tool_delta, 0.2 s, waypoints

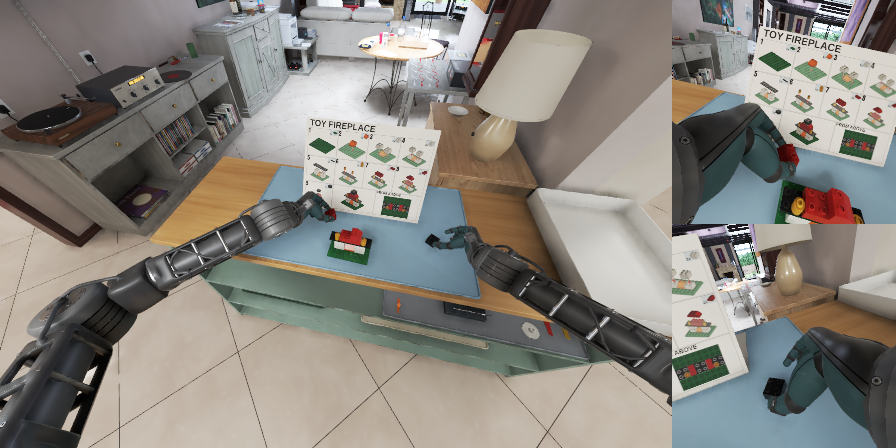R 330 565 398, -47 73 50, 74 1 68, 35, tips 15 12 124, 15 81 125, 6 43 74, -10 40 66. L -20 505 445, 67 73 15, 21 1 -98, 14, tips 15 -27 124, 15 -67 125, 7 -45 63, -10 -42 56. Base. Camera 617, 0 78 63, 100 0 0

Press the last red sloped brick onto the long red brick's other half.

R500500500t500500500i500500500m500500500r500500500 L508517504487500514486t503470489i506530488m500500500r500500500 B500500500
